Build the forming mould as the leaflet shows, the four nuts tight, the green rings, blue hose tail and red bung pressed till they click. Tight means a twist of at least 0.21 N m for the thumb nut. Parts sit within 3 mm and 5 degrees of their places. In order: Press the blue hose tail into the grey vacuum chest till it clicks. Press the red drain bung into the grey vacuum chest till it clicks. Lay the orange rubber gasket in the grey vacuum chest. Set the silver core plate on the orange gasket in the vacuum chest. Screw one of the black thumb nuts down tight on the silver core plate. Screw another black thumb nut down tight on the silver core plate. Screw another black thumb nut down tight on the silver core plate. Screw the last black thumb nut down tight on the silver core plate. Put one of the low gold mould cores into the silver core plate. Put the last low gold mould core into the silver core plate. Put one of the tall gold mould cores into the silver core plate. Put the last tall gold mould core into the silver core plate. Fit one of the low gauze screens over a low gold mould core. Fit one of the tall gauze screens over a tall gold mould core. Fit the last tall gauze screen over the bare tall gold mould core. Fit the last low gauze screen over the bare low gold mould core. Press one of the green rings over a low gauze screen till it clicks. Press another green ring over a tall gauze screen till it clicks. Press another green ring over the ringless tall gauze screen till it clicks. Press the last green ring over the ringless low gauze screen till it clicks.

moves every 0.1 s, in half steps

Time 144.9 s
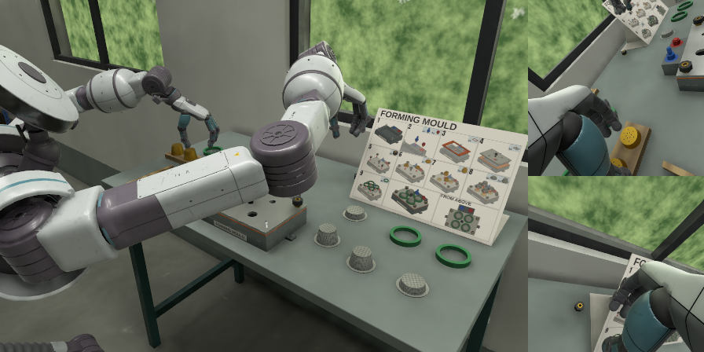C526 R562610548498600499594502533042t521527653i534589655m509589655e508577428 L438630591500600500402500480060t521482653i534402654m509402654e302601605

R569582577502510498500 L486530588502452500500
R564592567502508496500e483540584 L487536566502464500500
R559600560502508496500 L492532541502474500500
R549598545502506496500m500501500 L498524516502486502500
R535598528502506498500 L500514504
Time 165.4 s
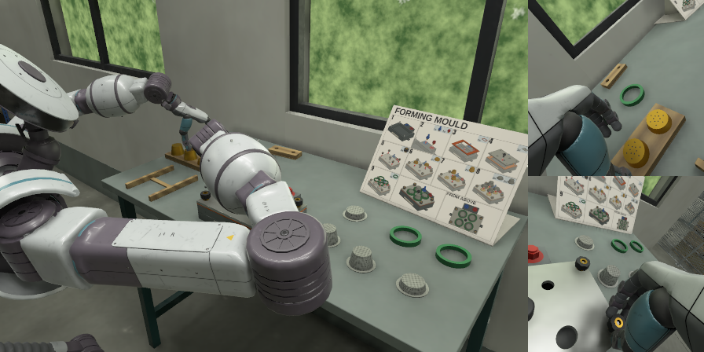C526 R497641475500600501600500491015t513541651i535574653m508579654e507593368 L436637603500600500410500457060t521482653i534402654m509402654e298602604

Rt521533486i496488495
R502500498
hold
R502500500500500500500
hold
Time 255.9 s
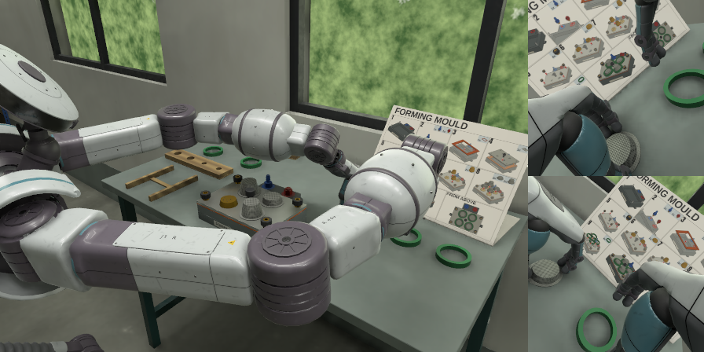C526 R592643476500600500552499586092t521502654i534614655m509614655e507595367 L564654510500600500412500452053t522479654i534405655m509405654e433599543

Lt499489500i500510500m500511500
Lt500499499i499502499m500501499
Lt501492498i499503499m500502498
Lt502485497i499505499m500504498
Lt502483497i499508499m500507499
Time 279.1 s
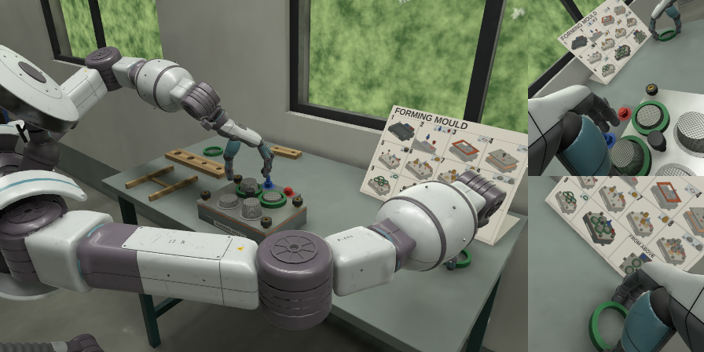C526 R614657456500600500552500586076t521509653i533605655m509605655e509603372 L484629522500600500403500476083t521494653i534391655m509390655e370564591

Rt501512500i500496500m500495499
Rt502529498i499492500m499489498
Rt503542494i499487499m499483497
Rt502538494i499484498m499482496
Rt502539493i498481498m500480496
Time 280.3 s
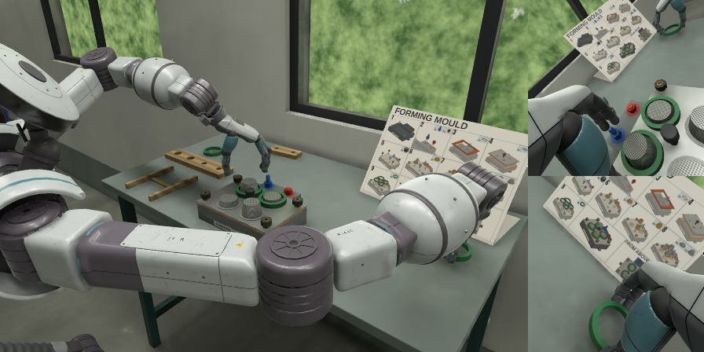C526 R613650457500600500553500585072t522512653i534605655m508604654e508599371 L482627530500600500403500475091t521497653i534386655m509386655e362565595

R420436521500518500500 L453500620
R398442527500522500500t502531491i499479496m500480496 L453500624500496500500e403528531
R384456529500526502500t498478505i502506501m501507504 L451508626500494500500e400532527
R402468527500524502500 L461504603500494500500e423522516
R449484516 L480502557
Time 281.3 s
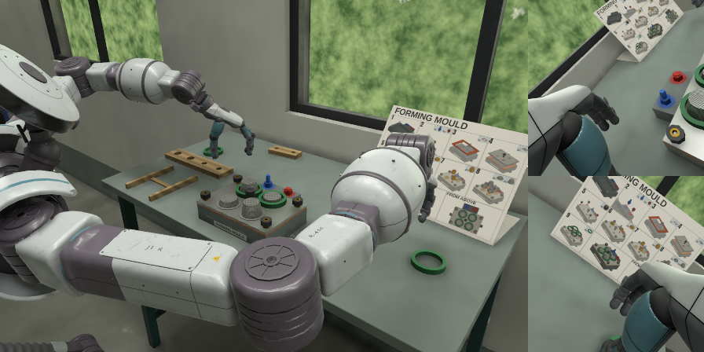C526 R587637464500600500570500572051t521522653i534593654m509593655e501593354 L470628562500600499404500471091t521498653i534386655m509386655e337572602

R498498500
hold
hold
R505502491t500497500i500503500m500503500 L496500515
R512502479t500493500i500507500m500507500 L486502536
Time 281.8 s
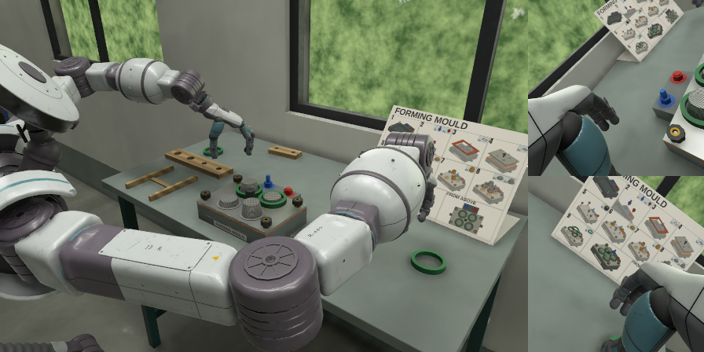C526 R588637463500600500570500572052t521522653i534594654m509594655e501593354 L469628563500600500404500471091t521498653i534386655m509386655e337573602

R524506459t500490500i500510500m500510500 L473504569
R534512444t500489500i500511500m500511499 L464506594e437524509
R538518440t500489500i500511500m500511500 L458506615e426526508
R534522446t500489500i500510500m500511500 L455508622e428528506
R522524461 L453512626e434528503
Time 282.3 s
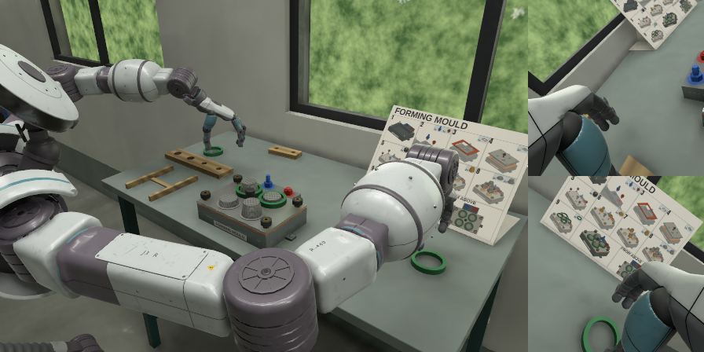C526 R595640451500600500570500572085t521506653i534611654m510611655e500596350 L460629587500600499404500471091t521498653i534386655m509386655e321579604

R514522478 L453514626e438526501
R505514491 L453516626502498500500e448526500
L453516626e454524499
L453518624e460522498
R500500500 L453522622
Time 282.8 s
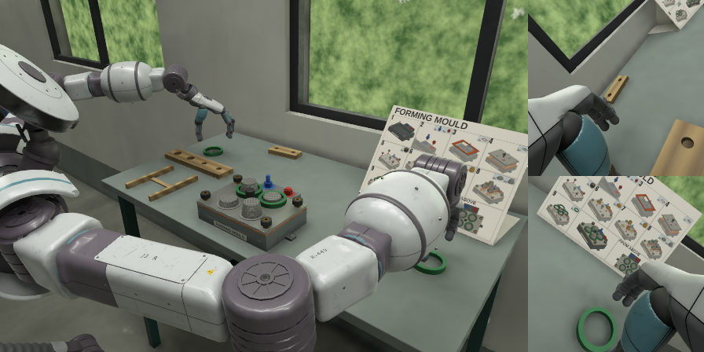C526 R597643448500600500570500572092t521502653i534613654m510614655e499597349 L448633619500600499404500471091t521498653i534386655m509386655e308585604

L458530609
L466532592
L475532565
L486530540e498506500
L494520517
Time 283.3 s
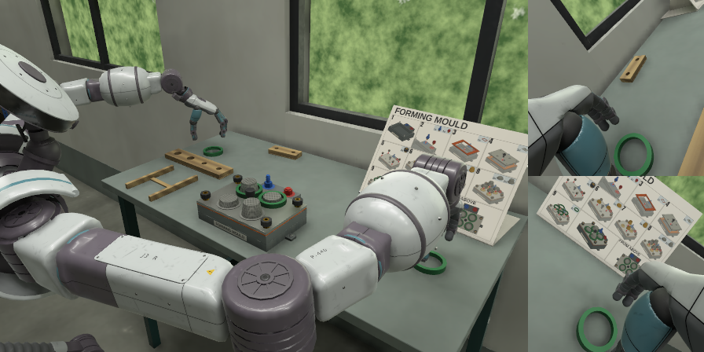C526 R597643448500600500570500572092t521502653i534613654m510614655e499597349 L440641639500600499404500471091t521498653i534386655m509386655e304591604

L498508504
L500500500502500500500
hold
hold
R500512504
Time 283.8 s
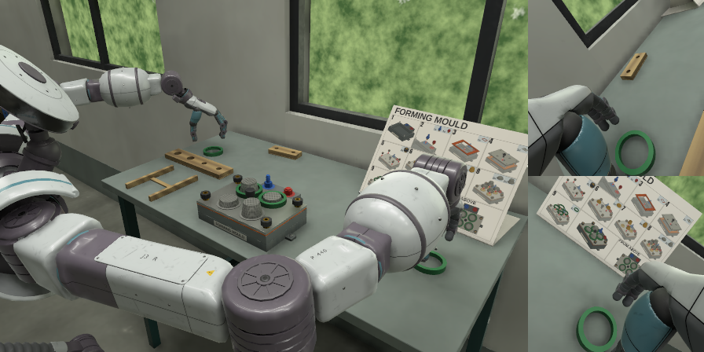C526 R597643448500600500570500572092t521502653i534613654m510614655e499597349 L440642640500600500404500471091t521498653i534386655m509386655e304591604

R499526512
R500536516
R500536516
R499536512
R499536506e500502500
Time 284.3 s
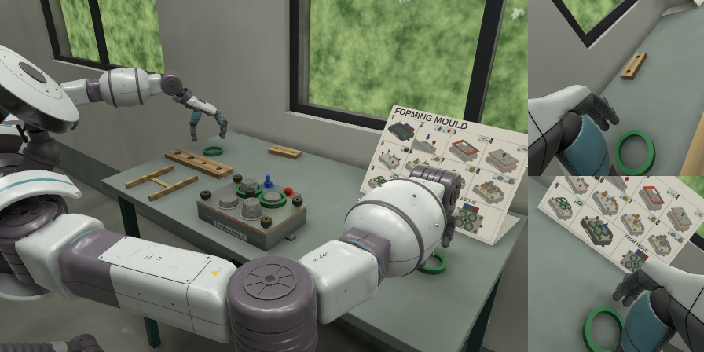C526 R597651451500600500570500572092t521502653i534614654m510614655e500599351 L440642640500600500404500471091t521498653i534386655m509386655e304591604

R498534502
R500526500
R500516500 L500500500
hold
R500502500
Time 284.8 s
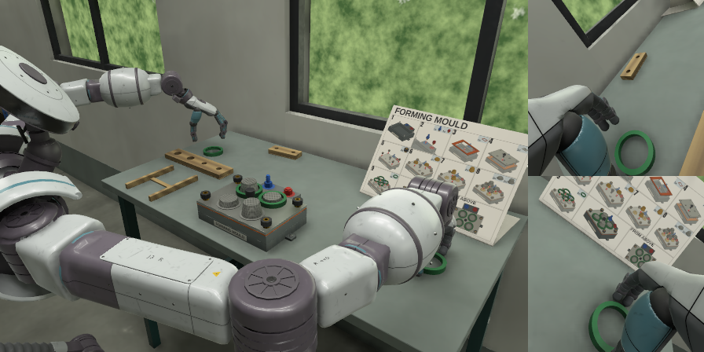C526 R597657451500600500570500572092t521502653i534614654m510614655e500600351 L440642640500600500404500471091t521498653i534386655m509386655e304591604

Rt500503500i500497500m499498500
Rt500506500i500493500m500494500
Rt500509500i500490500m500491500
Rt500510500i500490500m500489500
Rt500511500i500490500m500489500
Rt500498500i499500500m500493500
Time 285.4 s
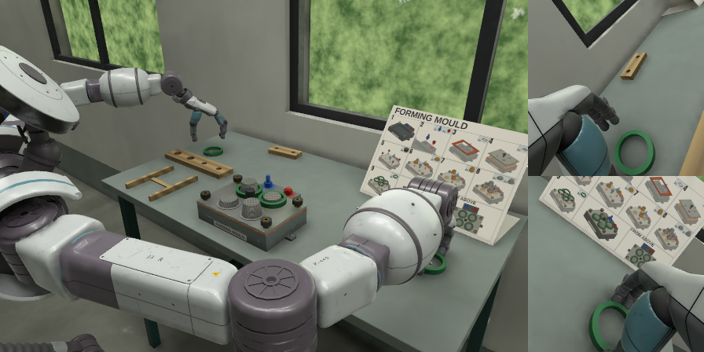C526 R597657451500600500570500572076t521509653i534604655m509604655e500600351 L440642640500600500404500471091t521498653i534386655m509386655e304591604

Rt501510500i499496500m500497499
Rt502526498i499489499m499491498
Rt503541494i499482498m499485496
R500500500t503540494i499481498m499483497
Rt503541493i498478498m500481496
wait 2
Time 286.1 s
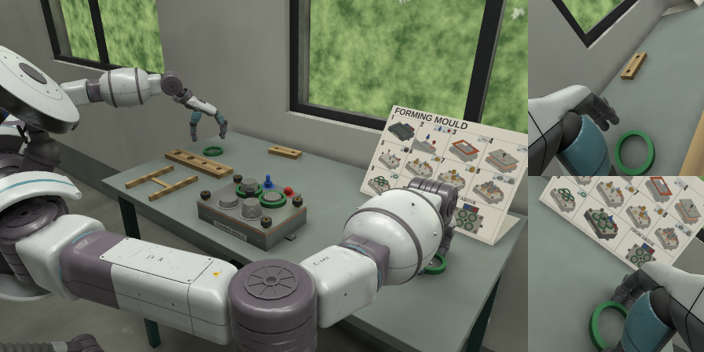C526 R597657451500600500570500572073t521511653i534604655m509603654e500600351 L440642640500600500404500471091t521498653i534386655m509386655e304591604

R500480500
R496460502500502500500
R479440508500506500500
R455434515500510500500
R426432526500516500500e485480473
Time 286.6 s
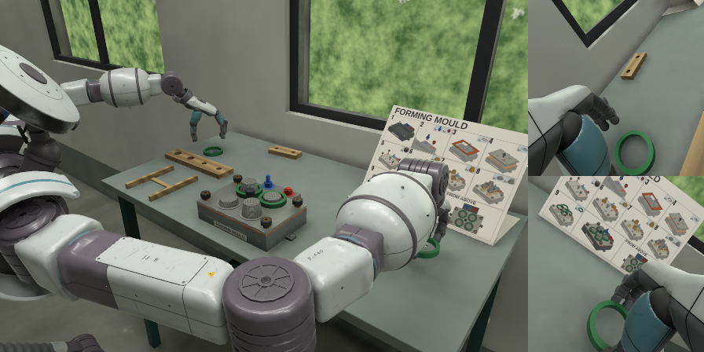C526 R591645453500600500573500568072t521511653i534604655m509602654e499598349 L440642640500600500404500471091t521498653i534386655m509386655e304591604

R403442535500522500500e483480474
R390452540500524500500e485484477
R386460543498528500500e491484487
R386466543498530502500
R384468545500534502500
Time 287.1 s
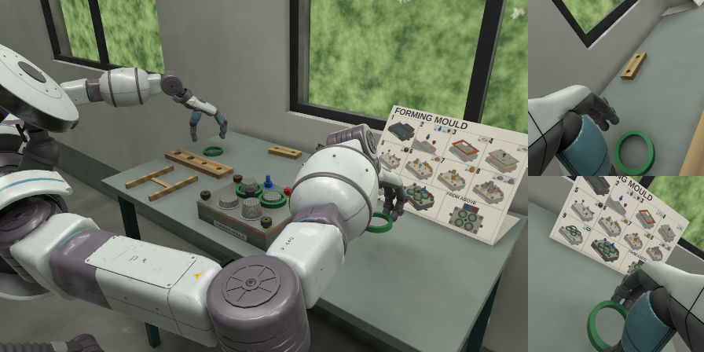C526 R563634463501600500588499548072t521511653i534604655m509602654e496593344 L440642640500600500404500471091t521498653i534386655m509386655e304591604

R382472545500536502500
R380476545498538502500e516470534
R380480545498538502500
R380480545498538502500
R380482545498538502500
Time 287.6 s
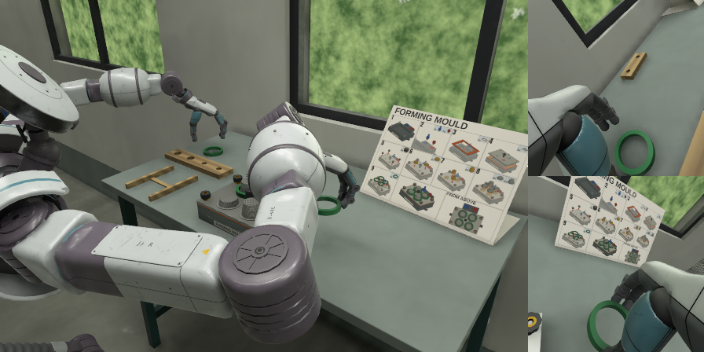C526 R532628474501600501599499516072t521511653i534604655m509602654e500588352 L440642640500600500404500471091t521498653i534386655m509386655e304591604

R380486545496536502500e530454587
R380488547496532502500e529452595
R380490547496528502500e525452602 L500500500
R382496545496524502500e523460602
R390502542498522502500e518464605
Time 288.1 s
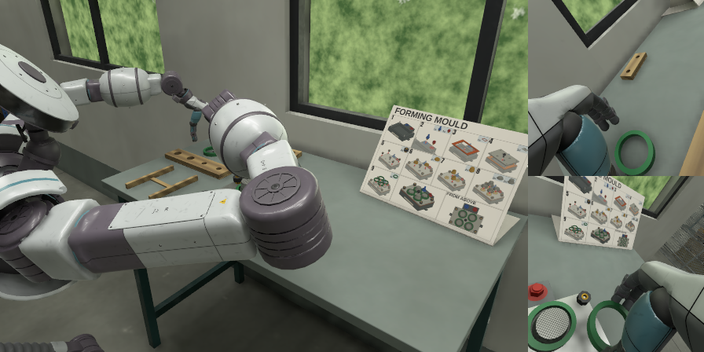C526 R502625485501600501599499490072t521511653i534604655m509602654e506577375 L440642640500600500404500471091t521498653i534386655m509386655e304591604

R407508534498518502500e512472593
R427514528496512504500e504468576
R450518520496508504500e498466555
R469518511498506502500e496472535
R487512506e498486516
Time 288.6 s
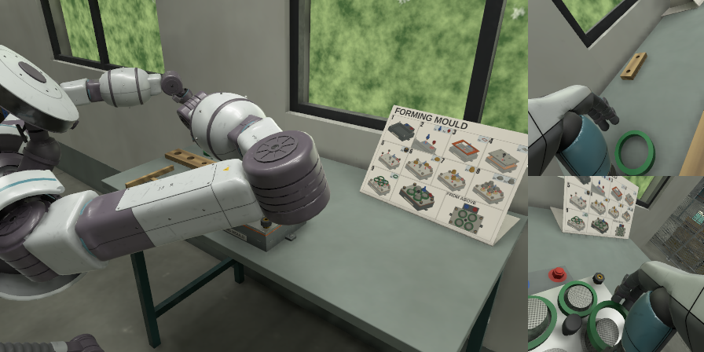C526 R488629491501600500598499481072t521511653i534604655m509602654e507569392 L440642640500600500404500471091t521498653i534386655m509386655e304591604

hold
R500502500
hold
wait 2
R500512496504500500500
R499526492506500497500
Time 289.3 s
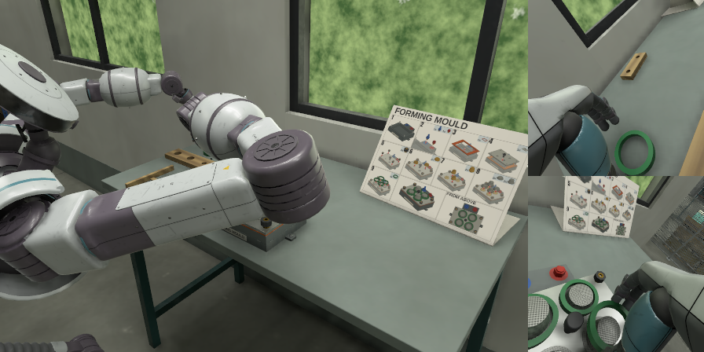C526 R488630491501600501598500481072t521511653i534604655m509602654e507569392 L440642640500600500404500471091t521498653i534386655m509386655e304591604

R499538492
R500540496502500500500
R500538500
R500536502e504514504
R498530500e501506508
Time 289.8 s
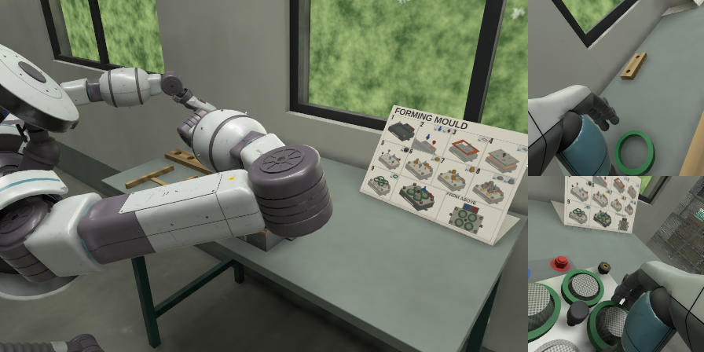C526 R488639490501600503598499480072t521511653i534604655m509602654e508575391 L440642640500600500404500471091t521498653i534386655m509386655e304591604

R498522500
R500512500
hold
hold
R502502502500500500500
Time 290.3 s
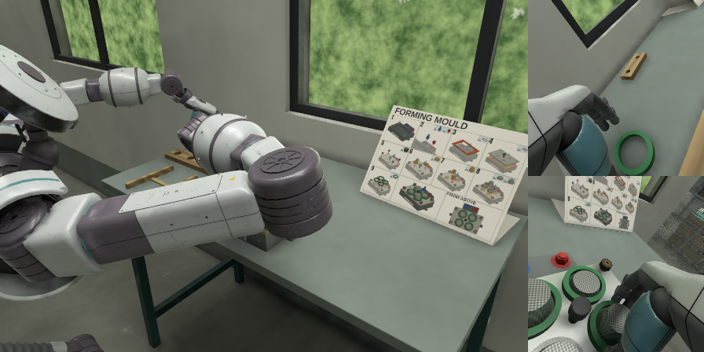C526 R488641490501600503598499480072t520511653i534604655m509603654e509575391 L440642640500600500404500471091t521498653i534386655m509386655e304591604

hold
R500502502
Rt503540493m500483497
R500500500
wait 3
Rt503538494i498479497m500484497 L502502500
Rt501518499i499490499m500492499 L508516497
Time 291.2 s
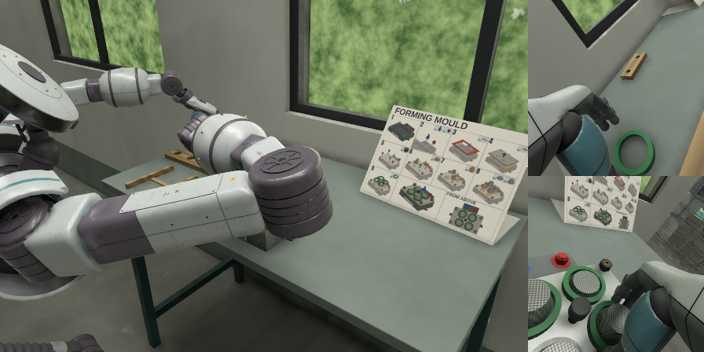C526 R488641490501600503598499480072t520511653i534604655m509603654e509575391 L440642640500600500404500471091t521498653i534386655m509386655e304591604

Rt500499500i500500501m500499500 L513530493
Ri500501500m500501500 L515538490
L515536490
Rt500501500i500501500m500501500 L510536495
Rt500499500i500501500m500501500 L504538498
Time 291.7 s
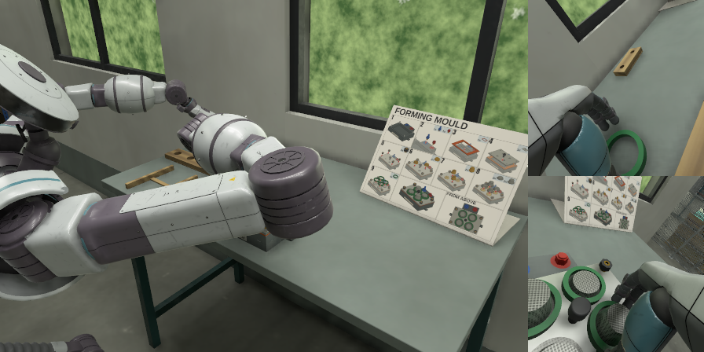C526 R488641490501600503598499480077t520508653i534607655m509605654e509575391 L444652638500600500404500471091t521498653i534386655m509386655e307593605

R500490502t500495500i500505500m500505500 L500532500
R498476502t501495500m500507500 L500524500
R498456502t501498500i499503500m500504500 L500512500e500494500
R498446500t501501500i499500500m500501500 Le500490500
R500452498t500502500i500498500m500499500
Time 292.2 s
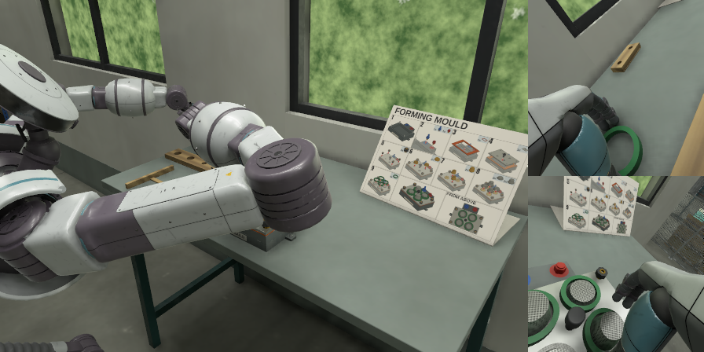C526 R487632490501600503598499480085t521505653i534611655m509610654e508572390 L444656638500600500404500471091t521498653i534386655m509386655e307593605

R500468498t500502500
R502484502i500499500 L500500500
hold
R500500500
Lt500498500i500501500m500502500
Lt500494500i500504500m500505500
